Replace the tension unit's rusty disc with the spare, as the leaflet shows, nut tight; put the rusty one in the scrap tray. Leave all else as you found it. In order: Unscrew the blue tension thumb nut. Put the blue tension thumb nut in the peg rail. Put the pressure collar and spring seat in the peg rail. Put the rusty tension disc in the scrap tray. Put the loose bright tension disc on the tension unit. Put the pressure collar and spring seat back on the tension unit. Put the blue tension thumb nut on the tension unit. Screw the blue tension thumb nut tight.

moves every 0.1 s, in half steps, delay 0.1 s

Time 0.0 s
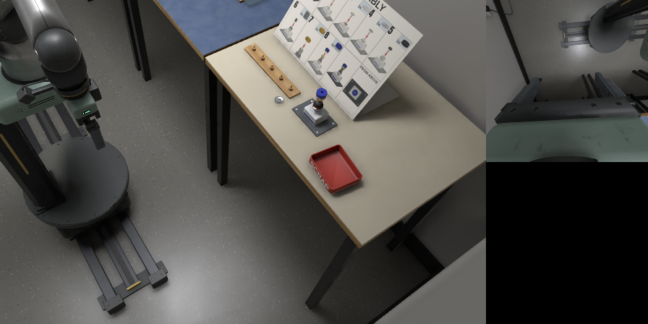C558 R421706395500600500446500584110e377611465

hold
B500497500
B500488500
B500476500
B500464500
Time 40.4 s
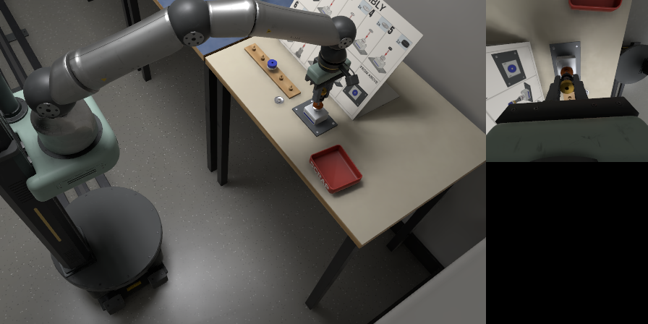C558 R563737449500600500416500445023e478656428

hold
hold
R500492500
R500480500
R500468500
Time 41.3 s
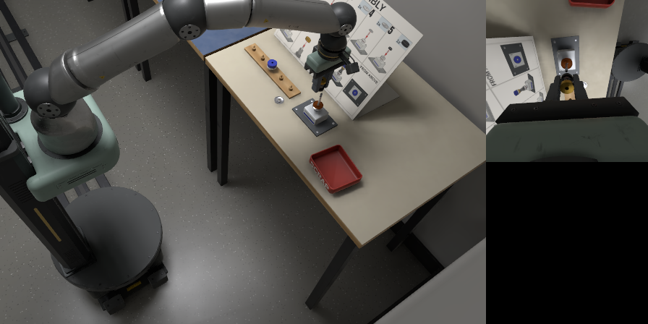C558 R561729453500600500416500445023e476653429

R447516580
R445528583e473478544
R446536582
R449544579
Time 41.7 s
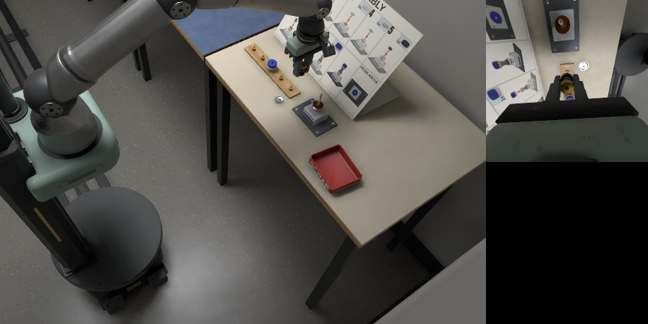C558 R549734471500600500416500445023e470647437

R455554567
R469558549
R482554528
R493542509
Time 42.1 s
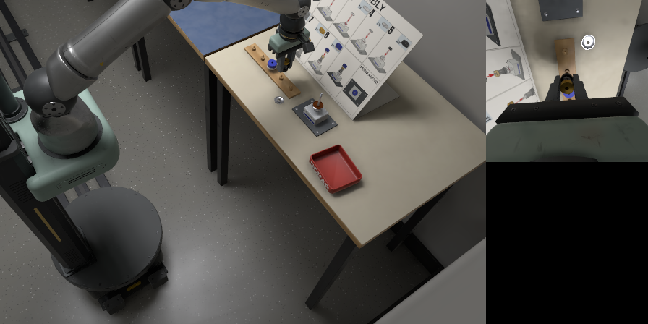C558 R541745484500600500416500445023e468647445

R499532503
R500524500
R500518500
R500512500
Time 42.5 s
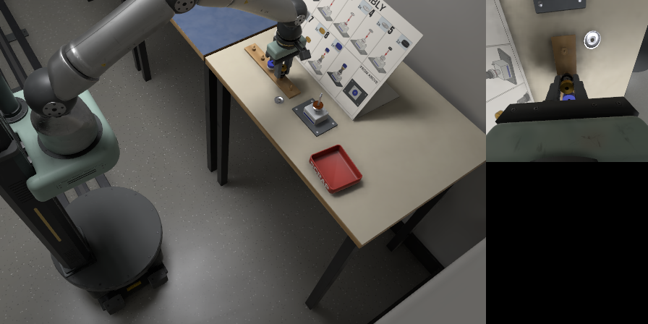C558 R540752485500600500416500445023e470650447

R500508500
R500504500
hold
hold
R500500500500500500521
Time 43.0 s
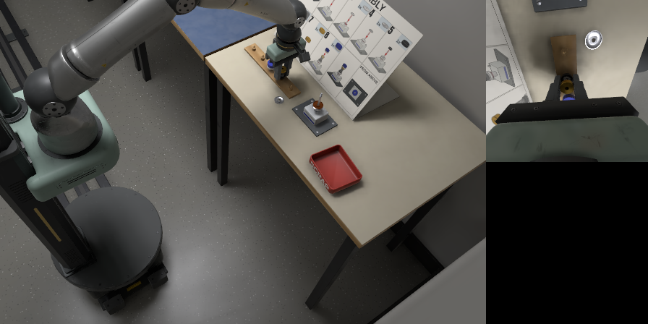C558 R540754485500600500416500445023e471651447

hold
hold
hold
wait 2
R500486500
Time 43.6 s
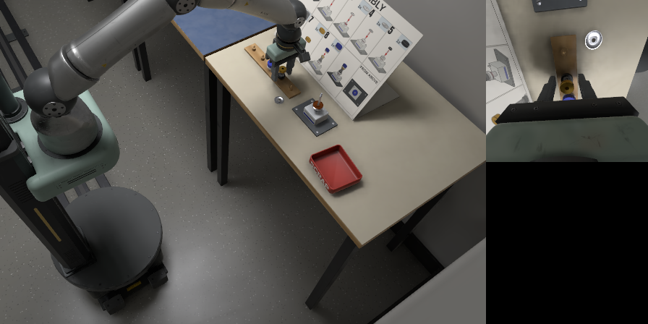C558 R540754485500600500416500445044e470651447

R501470497500500500503
R512460482
R525458463
R538462442
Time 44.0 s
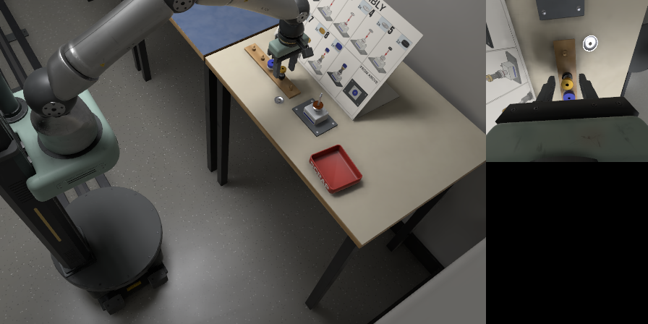C558 R542747482500600500416500445047e469649445

R546470430
R552478423
R551484421
R553490420
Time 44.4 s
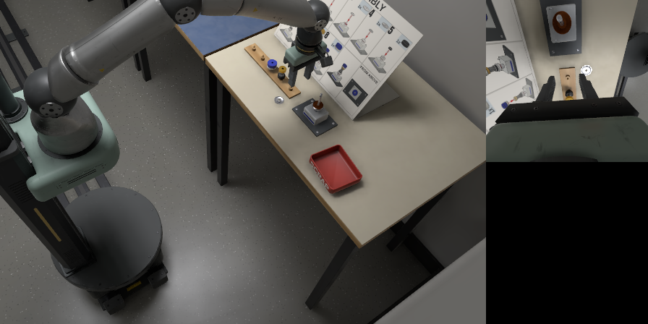C558 R552741466500600500416500445047e472650438

R552496423
R543506438
R530514454499502498491
R516520476
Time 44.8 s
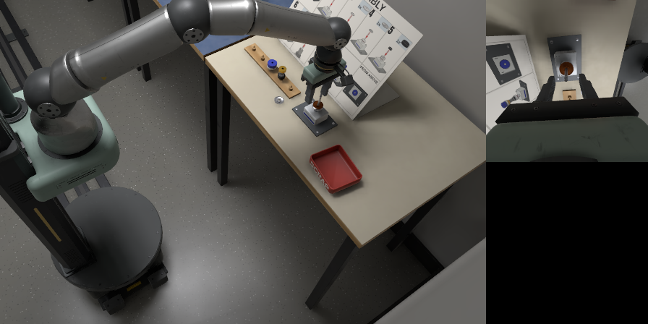C558 R562741451500600500416500445046e478656430

R506522493500500500500
R500516500
R500508500
R500502500
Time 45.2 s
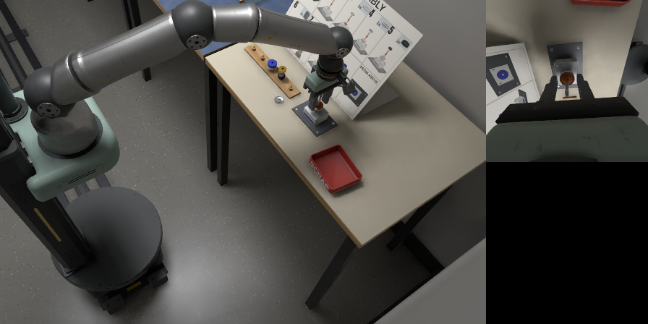C558 R563745449500600500416500445038e479659429

hold
hold
hold
R500500500500500500462
hold
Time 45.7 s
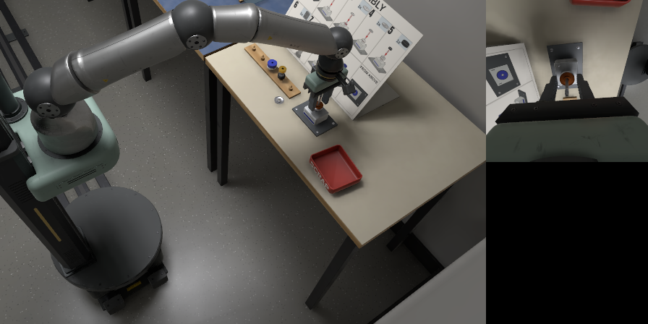C558 R564745449500600500416500445038e480659429

hold
hold
R500496500
R500488500
R500478500
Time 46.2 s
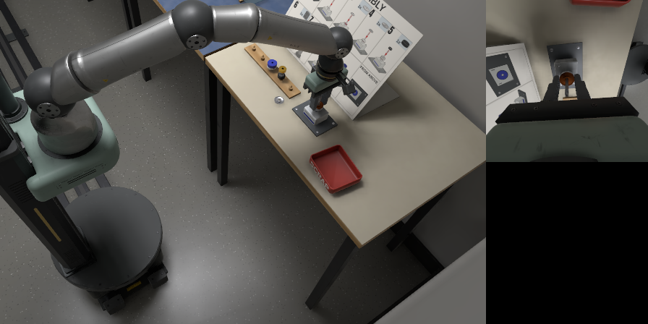C558 R564745449500600500416500445029e479659429

R500472500
R500474500
R500480500
R500488500
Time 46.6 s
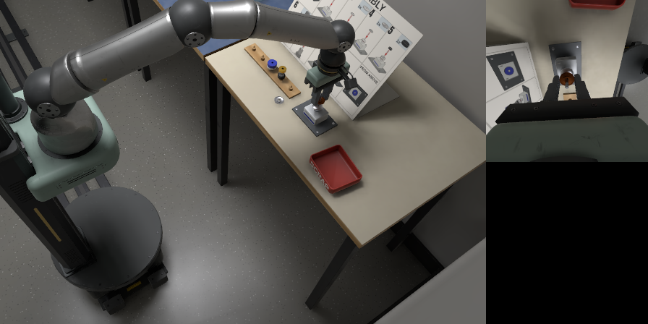C558 R564739449500600500416500445029e478657429

hold
hold
hold
R500490500
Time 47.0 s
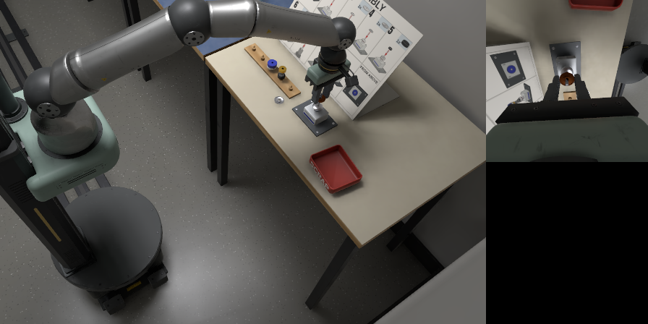C558 R564738449500600500416500445029e478657429

R500478500
R500464500
R500460496
R505472472
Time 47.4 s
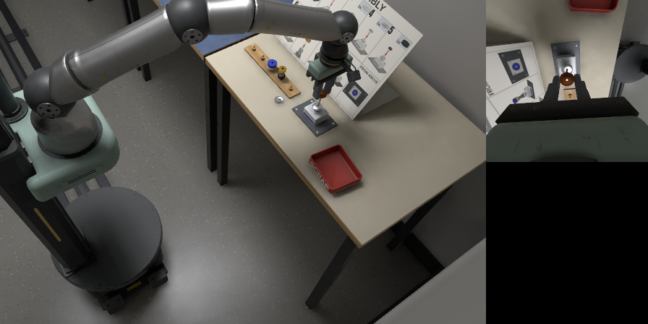C558 R564732449500600500416500445029e477655429

R511488445
R516504426
R516512417
R516520412
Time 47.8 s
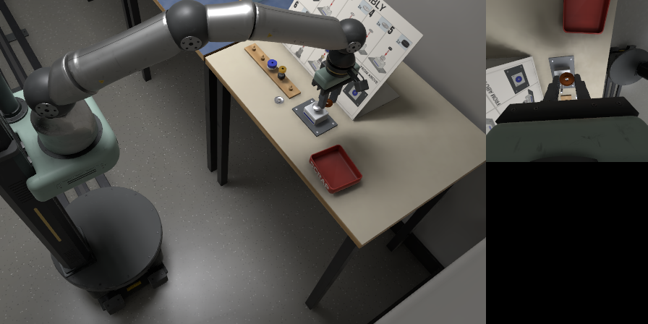C558 R566730436500600500416500445029e478655424

R517524414
R516528417
R514532417
R515540419
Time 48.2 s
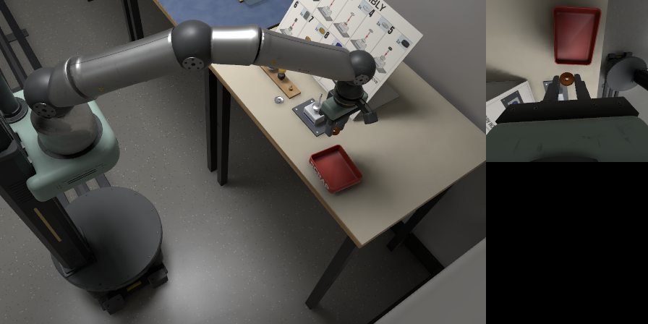C558 R570736417500600500416500445029e480660415

R514546426
R510548448
R506544469
R503532488497500499500
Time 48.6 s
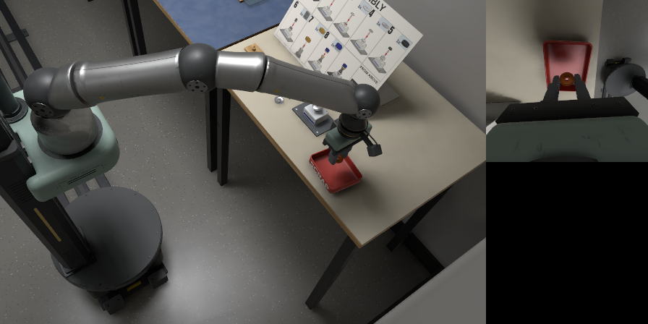C558 R572746403500600501416500445029e484668407

R503516497
R500506500
hold
hold
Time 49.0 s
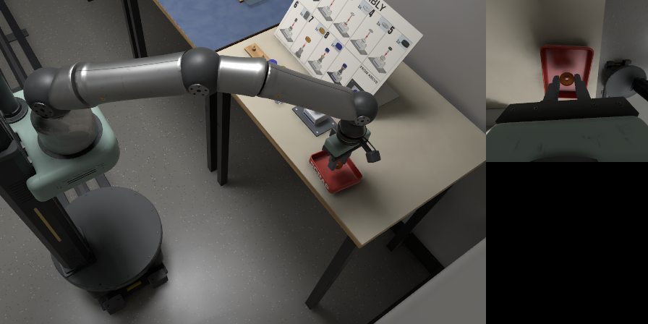C558 R572749402500600499416500445029e484670407

hold
R501526502
R501550502
R500544500
R500520500502500499500
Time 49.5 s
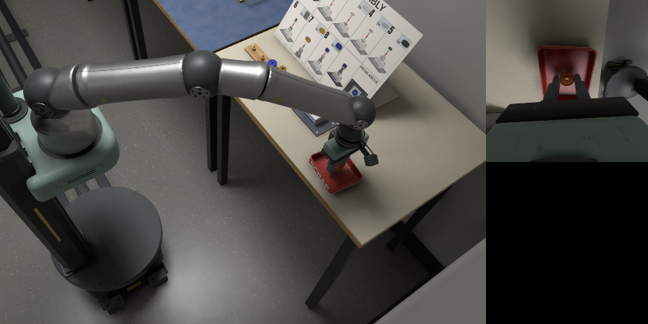C558 R573755402500600499416500445029e485673407

R500506500
hold
hold
R500500500500500500510
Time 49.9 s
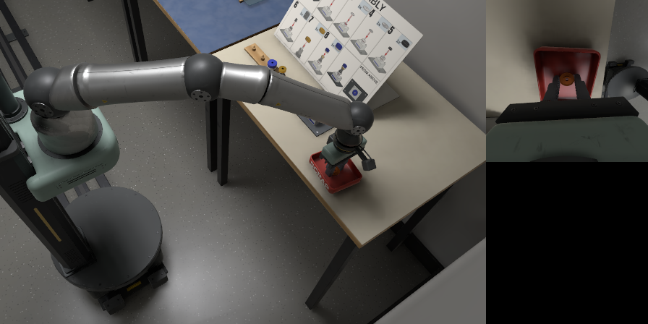C558 R572758402500600500416500445029e486674406

hold
hold
hold
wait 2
R500482500
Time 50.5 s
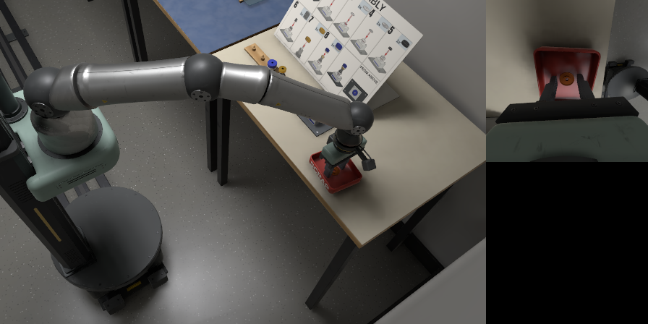C558 R572758402500600500416500445039e486674406

R497464503500502500503
R486460523500512500500
R473466549500522500500
R461472571500530500500
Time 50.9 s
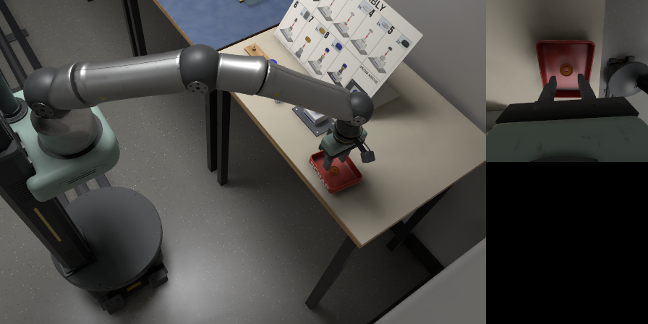C558 R570751406500600500413500451042e484669407

R452480584500536500500
R450488590501538502500
R450492590501538502500
R450496591500538500500
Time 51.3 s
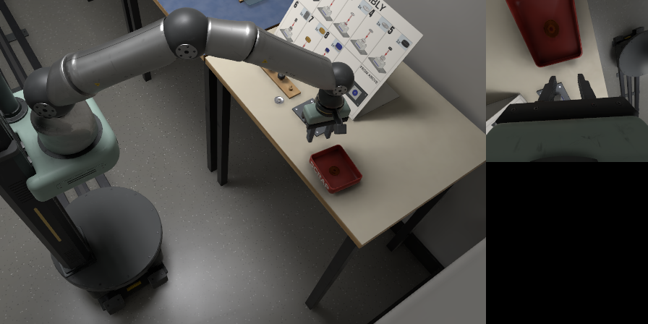C558 R560747424500600500403500477042e477654417

R450498590498538501500
R450500590501538502500e473470562
R450504590501538502500e472474560
R450508591500534500500
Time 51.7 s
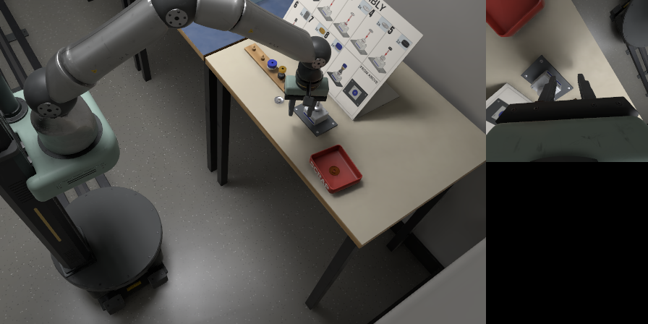C558 R549747445500600500400500506042e471645429

R452512586500530500500
R459518570500524500500
R472522551500516500500
R487518525
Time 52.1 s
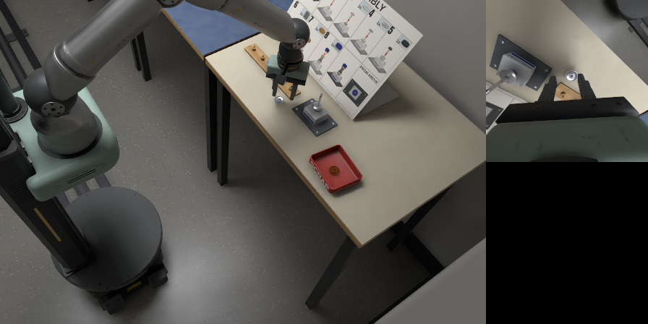C558 R539750462501600500404501527042e466642440

R497512508
hold
hold
hold
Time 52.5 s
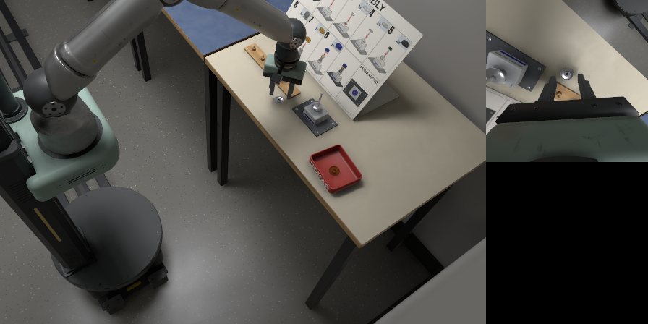C558 R538752464500600500404500529042e466643443

R499518498
R497534499
R498530501
R500516500
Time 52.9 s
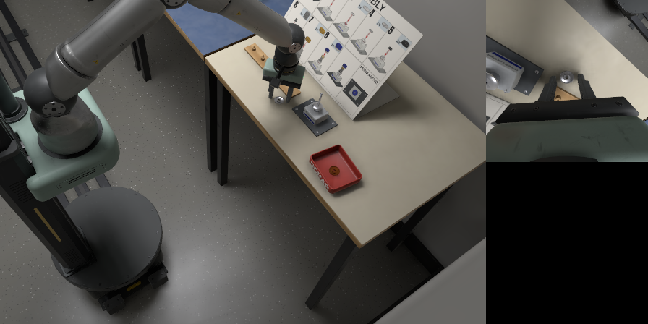C558 R538757464500600500404500529042e467645443

R500510500
R500506500
hold
hold
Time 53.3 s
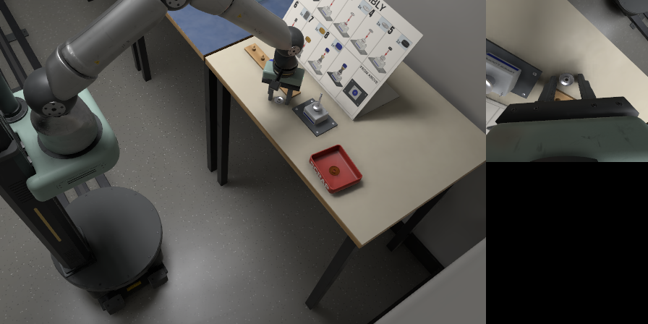C558 R538759464500600500404500529042e468646443

R500500500500502500460
R500500500500502500460
R500500500500500500460
hold
R500498500
R500492500
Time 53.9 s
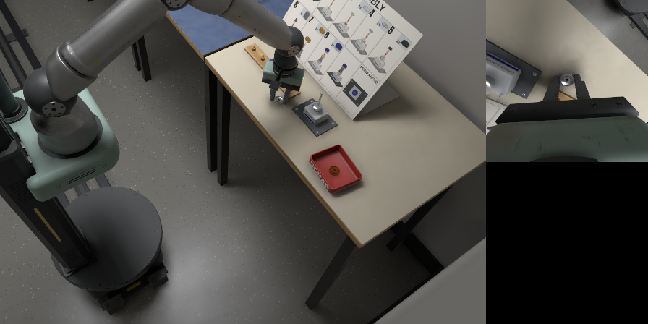C558 R538759464500600500404500529029e468646443

R500484500
R500478500
R500480500
hold
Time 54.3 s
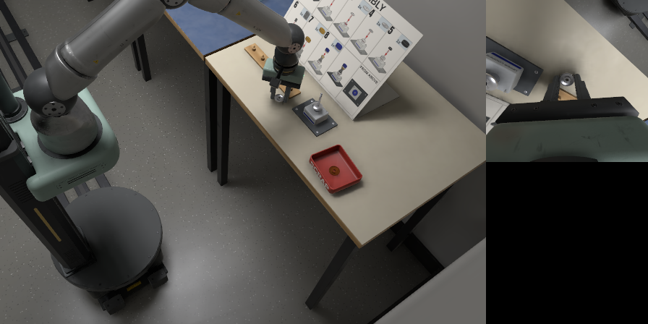C558 R538756464500600500404500529029e467644443

R500498500
hold
hold
R505470496
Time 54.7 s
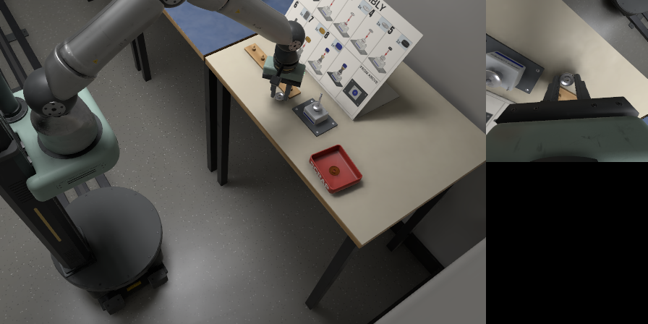C558 R538754464500600500404500529029e466644443

R514442492
R526428484
R541428478
R552434469
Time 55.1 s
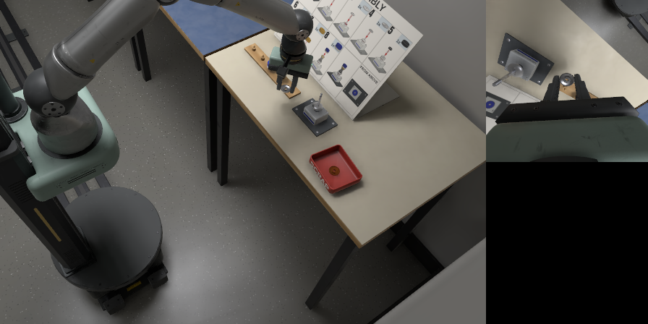C558 R542742461500600500404500529029e464641441

R559444466
R566454462
R568464462
R557486466
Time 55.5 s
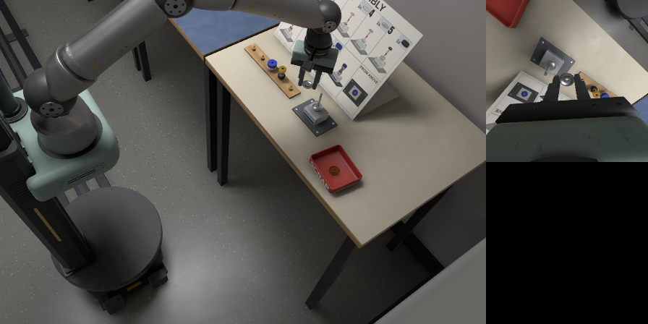C558 R556729453500600500404500529029e469645436

R543504475500500500500
R523510488
R507508497
R500504500
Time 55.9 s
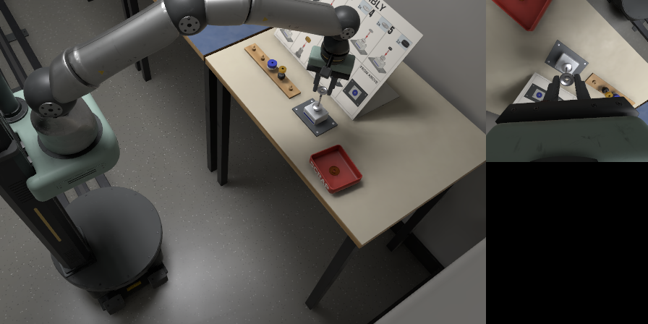C558 R564730449500600500404500529029e476654434

hold
hold
hold
R500506500
R500512500
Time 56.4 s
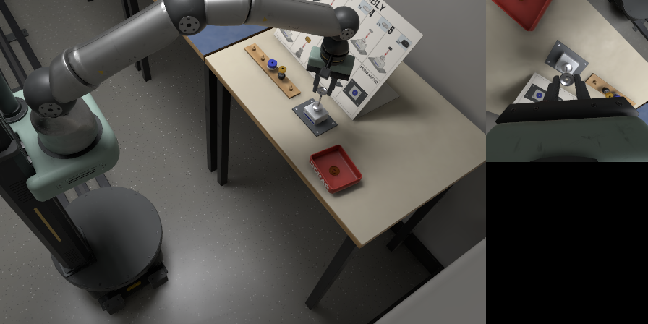C558 R564730449500600500404500529029e476654434

R501514502
R500512500
hold
R500502500
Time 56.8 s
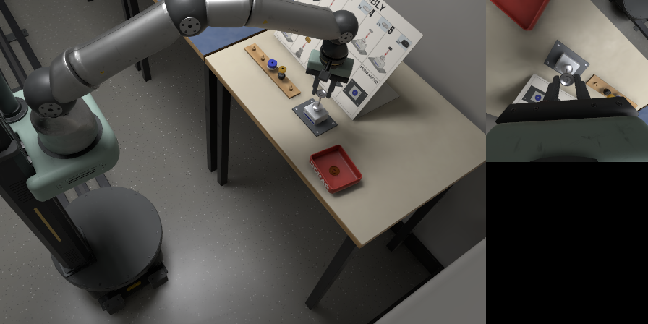C558 R564733449500600500404500529029e476655434

hold
hold
R500512500
R500526500
R500542500
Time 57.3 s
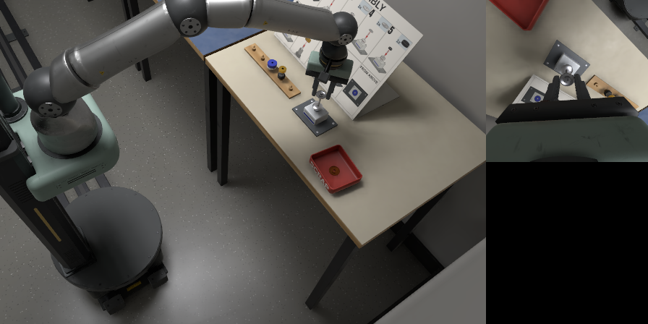C558 R564735449500600500404500529029e477655434

R500550500
R500542500
R500526500
hold
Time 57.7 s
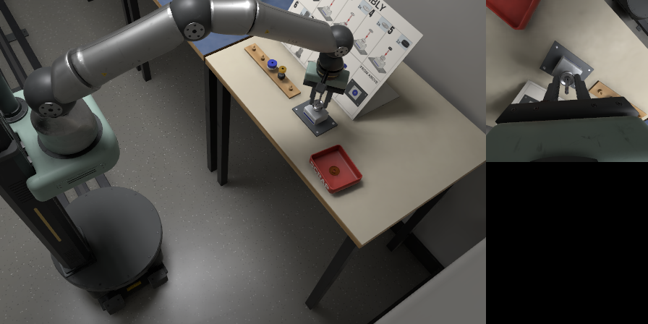C558 R564744449500600500404500529029e478658434

hold
hold
R500500500500500500515
hold
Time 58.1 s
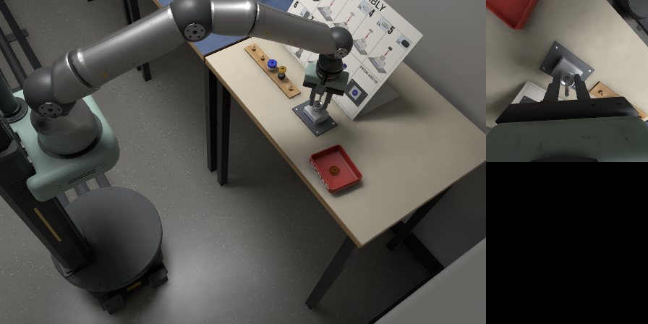C558 R564745449500600500404500529029e479659434

hold
hold
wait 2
R500486500
R498470501500498500503
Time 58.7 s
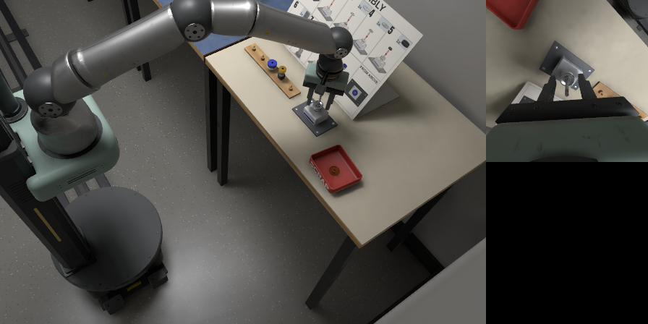C558 R564745449500600500404500529044e479659434

R497450503500486500500
R494438511500472500500
R479438531500462500500
R464448553500456500500
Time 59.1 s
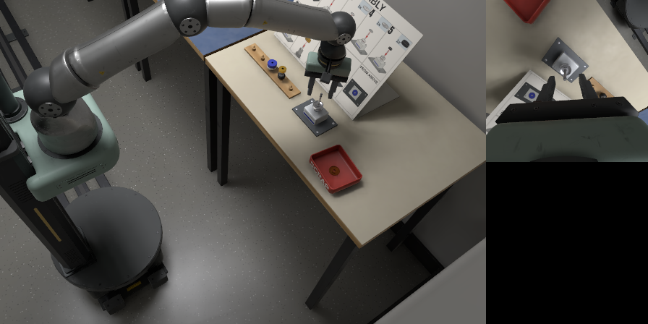C558 R562733451500600500401500515047e476654434

R456474569500454500500
R451502574498454501500
R450522576498454501500
R453532573500456500500
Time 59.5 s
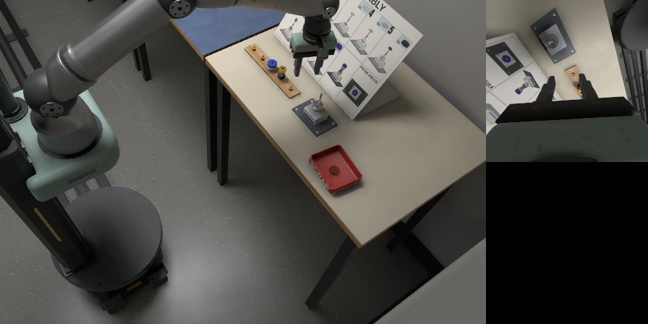C558 R552729466500600500402500479047e470647438

R454544570501458502500
R456548565500464500500
R466546552500472500500
R477538536500482500500
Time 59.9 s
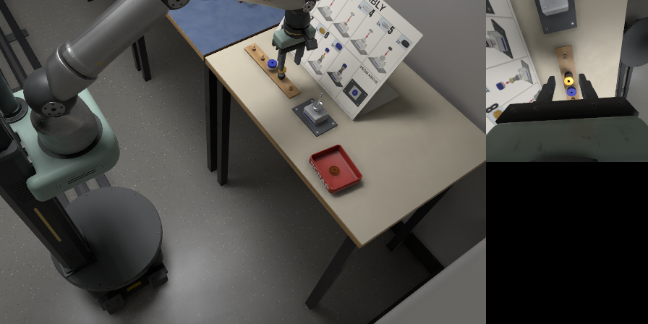C558 R542739481500600499413500451047e468645443

R488528518500492500500
R495514504
hold
hold
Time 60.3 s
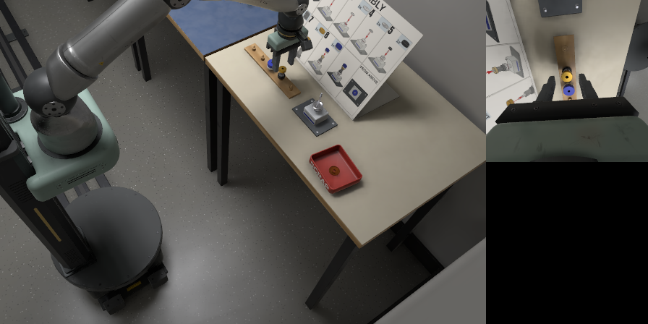C558 R540744485500600499416500446047e468647446

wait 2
R500526500500500500483
R500550500e511520510
R500546500e508518509
R500526500e506512504
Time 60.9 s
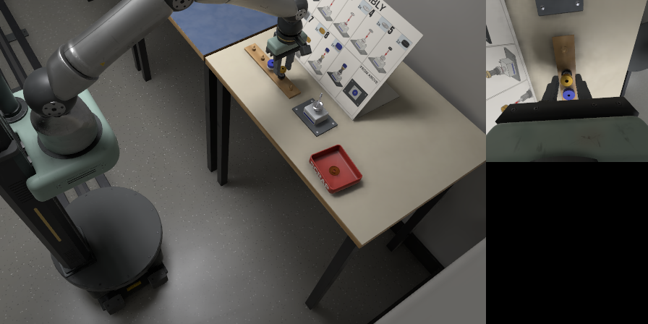C558 R540750485500600499416500446030e469649447

R500514500502500499500e503506501
R500510500
hold
hold
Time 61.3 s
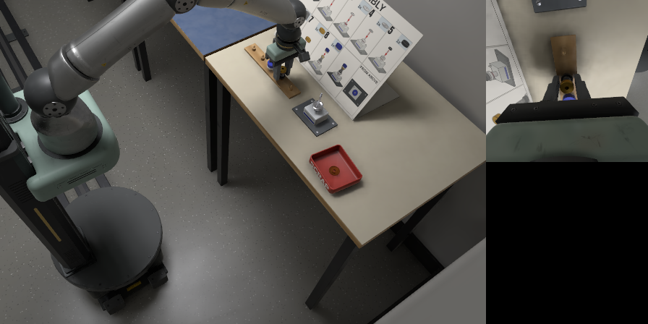C558 R540754485500600500416500445030e470651447

hold
R500500500500500500497
R500500500500500500496
hold
R500500500500500500497
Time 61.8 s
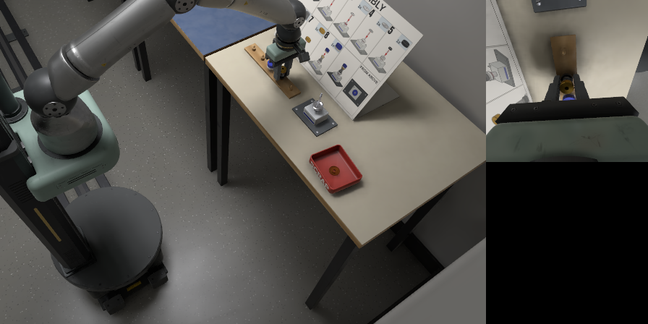C558 R540754485500600500416500446026e470651447

hold
hold
R500492500
R500476500
